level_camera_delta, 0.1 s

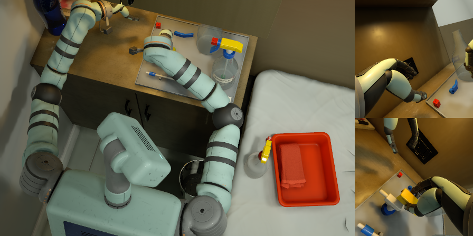R -37 1272 697, -1 100 3, 30 -2 95, 18, tips 12 26 104, 19 57 105, 4 57 104. L -115 1237 817, 64 76 6, -50 48 -72, 44, tips 12 -11 105, 17 -68 105, 3 -68 105. Base. Camera 2150, 0 94 34, 100 0 0

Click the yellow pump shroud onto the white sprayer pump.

R486504498499494501485t502529486i499485495m500486494 L502513505500504496501t500500500 B500500500
